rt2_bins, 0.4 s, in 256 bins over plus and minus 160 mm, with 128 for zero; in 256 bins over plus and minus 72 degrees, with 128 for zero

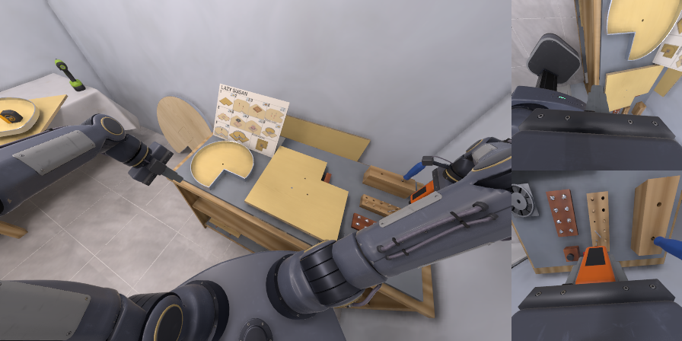R 192 -676 200, 0 0 -100, 74 -67 1, 42. L 415 148 290, 1 -42 -91, 64 -69 33, 0. Base. Head -14 52. Camera 44 -19 739, 60 -15 -79, -24 -97 0

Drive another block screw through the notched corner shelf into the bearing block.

0 128 127 143 128 128 128 180 128 128 128 128 128 128 255 128 128 128 128 128
